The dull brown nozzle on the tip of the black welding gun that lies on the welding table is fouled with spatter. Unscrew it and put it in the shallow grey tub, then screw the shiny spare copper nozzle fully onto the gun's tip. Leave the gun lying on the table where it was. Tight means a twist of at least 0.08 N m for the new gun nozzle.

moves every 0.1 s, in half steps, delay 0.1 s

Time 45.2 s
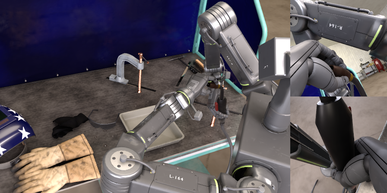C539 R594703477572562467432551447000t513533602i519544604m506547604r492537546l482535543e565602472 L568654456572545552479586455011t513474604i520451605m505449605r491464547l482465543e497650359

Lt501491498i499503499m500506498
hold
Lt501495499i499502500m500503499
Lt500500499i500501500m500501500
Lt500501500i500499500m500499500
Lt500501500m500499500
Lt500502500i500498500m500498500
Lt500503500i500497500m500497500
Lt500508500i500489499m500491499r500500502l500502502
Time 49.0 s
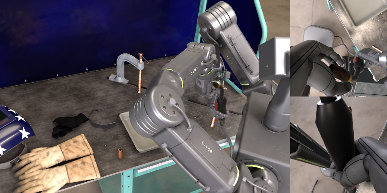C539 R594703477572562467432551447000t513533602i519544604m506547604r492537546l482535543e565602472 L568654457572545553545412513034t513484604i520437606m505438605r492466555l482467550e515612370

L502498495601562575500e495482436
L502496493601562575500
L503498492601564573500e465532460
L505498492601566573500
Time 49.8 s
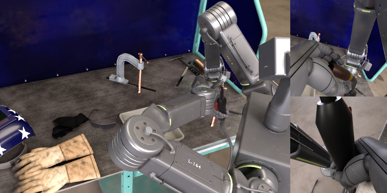C539 R594703477572562467432551447000t513533602i519544604m506547604r492537546l482535543e565602472 L568653457572546552556508417034t513484604i520437606m505438605r492466555l482467550e505622357

L503500497
hold
hold
hold
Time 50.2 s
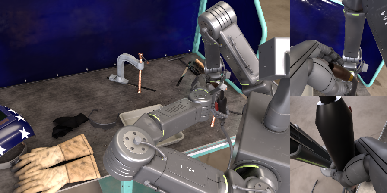C539 R594703477572562467432551447000t513533602i519544604m506547604r492537546l482535543e565602472 L569654457572545553550520416034t513484604i520437606m505438605r492466555l482467550e501630357

hold
hold
L497498499499502498500t500495500i500507500m500506500e495510498
L496498501499506496500t500489500i500513500m500511500e494514496
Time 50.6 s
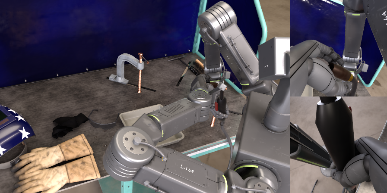C539 R594703477572562467432551447000t513533602i519544604m506547604r492537546l482535543e565602472 L568654457572545553550519416033t513484604i520438606m505438605r492466555l482467550e501631357

Lt500489500i500507500m500511500
L497500499t500496500i500506499m500506500
Rt502517494m498483488 Lt500500499m500500499
Lt501496498i500505498m500501498r500500499l501500499
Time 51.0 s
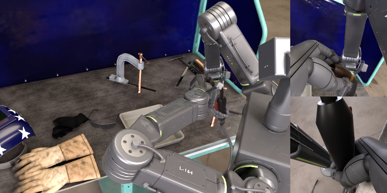C539 R594703477572562467432551447000t513533602i519544604m506547604r492537546l482535543e565602472 L568654457574544551549518414015t513476605i520448606m505449606r492466555l482467550e500632357

Rm498482487 Lt501490497i499506498m500503498r500500497l501500498
Lt501492498i499504499m500502499
Lt501497500i500502500m500499501l500500498
Lt501496499m500500501r500500498l500500498
Lt501494499i500504499m500501500r500500498
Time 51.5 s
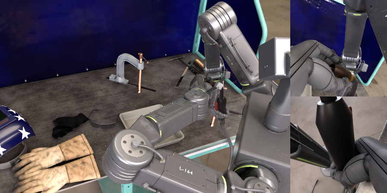C539 R594703477572561467432551447000t513533603i519544604m506547604r492537546l482535543e565602472 L568654457574544551549518414014t513476604i520448606m505449605r492466552l482467547e500632357

Lt500497499i499503499m500500499r500500498l500499498
L503498497494496496500t500495499i499504499m500501499r500499498
L503498497480488486500t500494499i499505499m500502500
L503498497460474473500t501495499i500504499
L503498497437462458500t501494499
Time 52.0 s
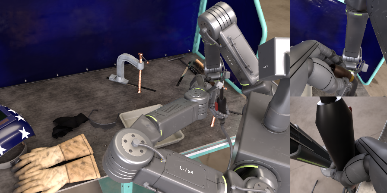C539 R594703477572561467432551447000t513533603i519544604m506547604r492537546l482535543e565602472 L567654457574544551551514415013t512475604i520449606m505449604r492466550l482466545e501631357

L502498495420452447500t502493498i499504499m500502499
L500498496413446441500t502492498r500499499l500499499
L501496497410444438500t503490498i499505499m500503499
L503498497410444438500t503490497i499506498r500499498l500499498
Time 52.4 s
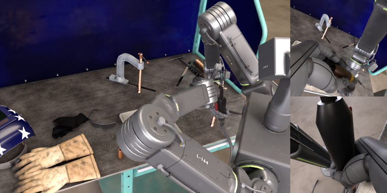C539 R594703477572561467432551447000t513533603i519544604m506547604r492537546l482535543e565602472 L567654457574544551566468432013t512475604i520449606m505450605r492465549l482466545e512612357

L504498494409448436500t503488497m500504498
L504498494409448436500
L504498494409448434500
L506498493409448434500
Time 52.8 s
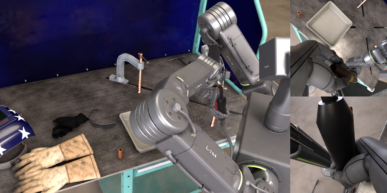C539 R594703477572561467432551447000t513533603i519544604m506547604r492537546l482535543e565603472 L567654457573544552560422481012t512475604i520450606m506450604r492464548l482465543e516608363

R503496497503496503500 L506498493409448436500
L504498494409448436500
L500498496407446437500
L500500496409446436500t504489497
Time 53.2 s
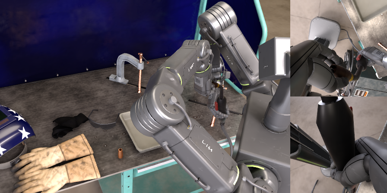C539 R594703477572562467432551447000t513533603i519544604m506547604r492537546l482535543e565602472 L568653457573544552526412539012t512475604i521450606m506450604r492464547l482465543e516613373

L499500498409446436500e493544548
L500500496409446436500e495536536
L499500498411446435500
L501500497409446436500e469574518
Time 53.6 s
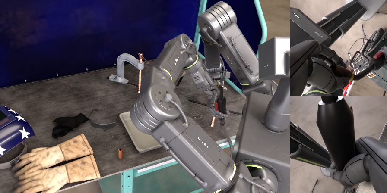C539 R594703477572561467432551447000t513533603i519544604m506547604r492537547l482535543e565602472 L568653457573544552480441579012t513475604i521449606m506450604r492464547l482465543e515619381

L500500496409446436500e455596511
L500502496409446434500e448608498
L498502494409446436500
L498502494409446436500
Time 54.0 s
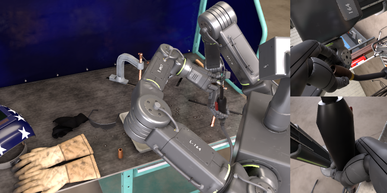C539 R594703477572562467432551447000t513533603i519544604m506547604r492537547l482535543e565602472 L568653457573545552443497582012t513474604i521449606m506450604r492464547l482465543e510630382

L500502496409446436500
L500502496409446434500
L500502496409446434500
L500502494409444434500t503489497i498507498m499505498
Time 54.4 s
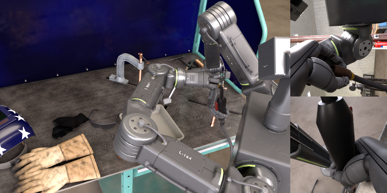C539 R594703477572562467432551447000t513533603i519544604m506547604r492537546l482535543e565602472 L568653457573545551432555549012t513474604i521449606m506450604r492464547l482465543e504640377

L498502494409444436500
L500502494409444436500
L500502494416450442500
L502502493430458452500
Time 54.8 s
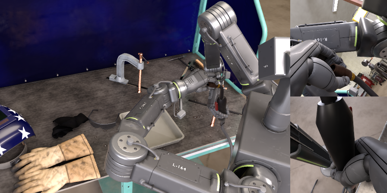C539 R594703477572562467432551447000t513533603i519544604m506547604r492537546l482535543e565602472 L567653457573544552452588493011t515475604i520449606m505452604r492464547l482465543e499646366

L500502494450472465500m500502499
L500500494473484480500
L497498493t500489497
L497496493t499491497m500501499
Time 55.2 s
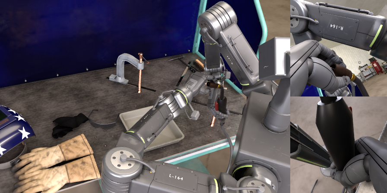C539 R594703477572562468432551447000t513533603i519544604m506547604r492537546l482535543e565602472 L567653457574544551478587457012t515475604i520449606m505452604r492464547l482465543e497651360

L495496491t499493498i499506498e498488490
L496494491500500500500
L496496491
hold
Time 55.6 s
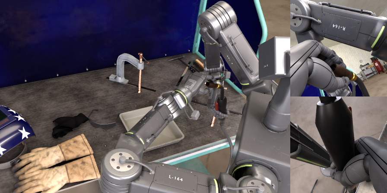C539 R594703477572562468432551447000t513533603i519544604m506547604r492537546l482535543e565602472 L566653456574544551479587455012t513475604i520449606m505451604r492464547l482465543e496650359

hold
hold
hold
L500496494
L497494493
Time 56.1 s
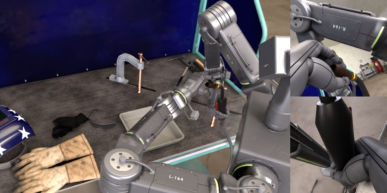C539 R594703477572562468432551447000t513533603i519544604m506547604r492537546l482535543e565602472 L566653456574544551479587455012t513475604i520449606m505451604r492464547l482465543e496650358

L491488486
L484484480
Rt501518492 L474478471
R499494498502500499500 L466474466
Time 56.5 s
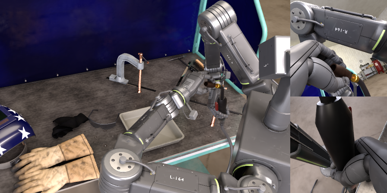C539 R594703477572562468432551447000t513533603i519544604m506547604r492537546l482535543e565602472 L564651454574544551479587455012t513475604i520449606m505451604r492464547l482465543e496648356

L460470462
L456474463
R501496497 L450492481496494506500
L442516501493486509500
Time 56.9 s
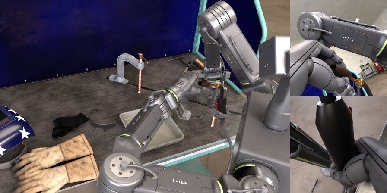C539 R594703477572562467432551447000t513533603i519544604m506547604r492537546l482535543e565602472 L557647449574544551479587455012t513475604i520449606m505451604r492464547l482465543e497642349

L436544522489478515500
L431562539486472518500
L434582551483470522500
L439600560480468527500t500491497i499507498
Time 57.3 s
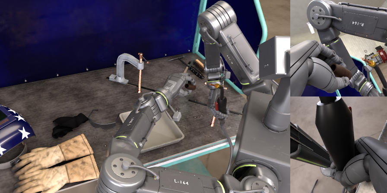C539 R594703477572562467432551447000t513533603i519544604m506547604r492537546l482535543e565602472 L546654453563553556478582447012t513475604i520449606m505451604r492464547l482465543e497640346

L444616566477466530500t500490497m500503499
L450630571475464535500t501489497
L452638570474464540500
L455644567474466544500
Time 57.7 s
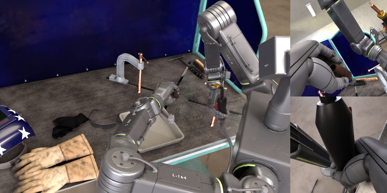C539 R594703477572562467432551447000t513533603i519544604m506547604r492537546l482535543e565602472 L536673464543569558477571434012t512475604i520449606m505451604r492464547l482465543e497642352

L456646564474468549500
L460648562471470554500
L464648567471472554500
L466646573472472551500
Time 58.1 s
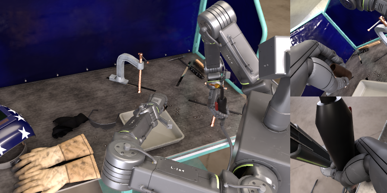C539 R594703477572562467432551447000t513533603i519544604m506547604r492537546l482535543e565602472 L528698475514585552473553420012t512474604i520449606m505451604r492464547l482465543e498648364

L462642579475468535500
L457636578480462514500e542606587
L451628563486456492500e539638558
L452618544493454475500e537654524
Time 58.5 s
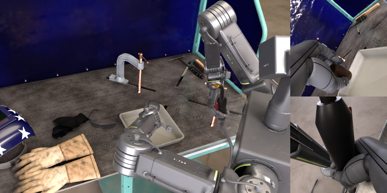C539 R594703477572562467432551447000t513533603i519544604m506547604r492537546l482535543e565602472 L520721488491591540481537409012t512474604i520449606m505451604r492464547l482465543e503658380

L461594521496460474500e533634507
L472568506500470477500i498508497e527602498
L487538501
hold
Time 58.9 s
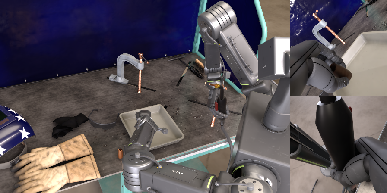C539 R594703477572562467432551447000t513533603i519544604m506547604r492537546l482535543e565602471 L514736492496593536505536407012t512475604i520449606m505451604r492464547l482465543e508679384

hold
L501500497
hold
hold
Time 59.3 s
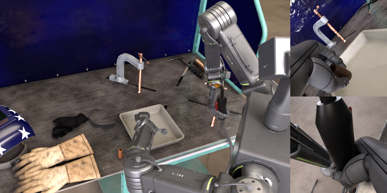C539 R594703477572562467432551447000t513533603i519544604m506547604r492537546l482535543e565602472 L514737492497593536507536407012t512475604i520449606m505451604r492464547l482465543e509683383

L502506495500498500500
L502518495e510524498
L502540495e520546497
L502556495e530560499
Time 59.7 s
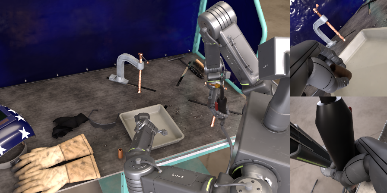C539 R594703477572562467432551447000t513533603i519544604m506547604r492537546l482535543e565602472 L513739492497593536508536407012t512475604i520449606m505451604r492464547l482465543e510684383

L504564494e534562500
L504560494e533556502
L504550494e529544502
L502538495500498500500e523532504
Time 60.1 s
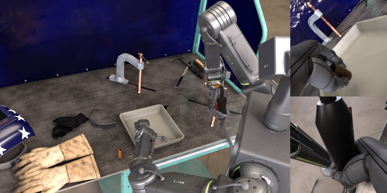C539 R594703477572562467432551447000t513533603i519544604m506547604r492537546l482535543e565602472 L514749492497593536508536407012t512475604i520449606m505451604r492464547l482465543e514693383

L500526496e519522504
L501516497e514516503
L501508497e508510503
Le503504503
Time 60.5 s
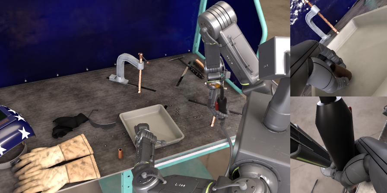C539 R594703477572562467432551447000t513533603i519544604m506547604r492537546l482535543e565602472 L514754492497593535508536407012t512475604i520449606m505451604r492464547l482465543e518698383

hold
hold
Lt502492498i499505498
Lt501497500i500502500m500501500
Lt500501500i500499500m500499500
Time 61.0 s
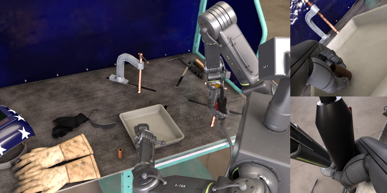C539 R594703477572562467432551447000t513533603i519544604m506547604r492537546l482535543e565602471 L514754492497593535508536407012t512475604i520449605m505451604r492464547l482465543e518699383

Lt499501500i500499500m500498500
Lt500502500i500498500m500498500
Lt500502500i500498500m500497500
Lt500505500i500493500m500494501r500500501l500500501
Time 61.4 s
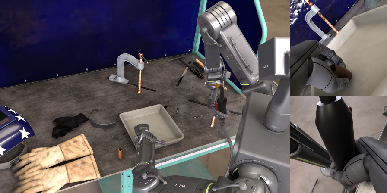C539 R594703477572562467432551447000t513533603i519544604m506547604r492537546l482535543e565602471 L514754492497593535508536407016t512477605i520447606m505449604r492464547l482465543e518699383

Lt500510500i500489500m500488501r500501504l500500502
Lt500507500r500501503l500501502
Lm500493500r500502503l501502505
Lr500502503
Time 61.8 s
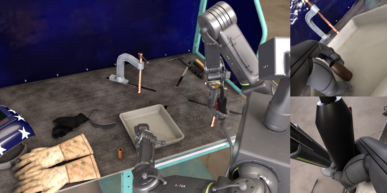C539 R594703477572562467432551447000t513533603i519544604m506547604r492537546l482535543e565602471 L514754492497593535508536407034t512485605i520437606m505438605r492465550l481465545e518699383

Ll500500502
Lr500500502l500500502
hold
Lr500500501
L502492495r500500501
L503484492
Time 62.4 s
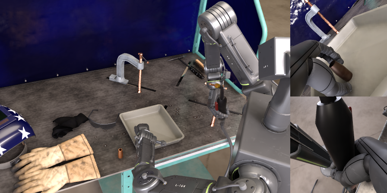C539 R594703477572562467432551447000t513533603i519544604m506547604r492537546l482535543e565602471 L514754492497593535508536407037t512486605i520436606m505435605r492467554l482467550e518699383

L504464488r500499501
L502446482
L491424476495496498500
L478414465490492495500
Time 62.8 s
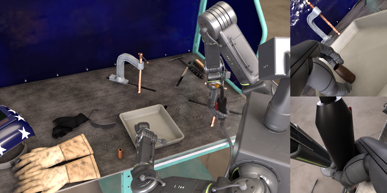C539 R594703477572562467432551447000t513533603i519544604m506547604r492537546l482535543e565602471 L514750491496593535509536407037t512486605i520436606m505435605r492466555l482467550e516698381

L454420447481482494500
L435440424472474494500
L420464408466468489500
L417486399463468488500
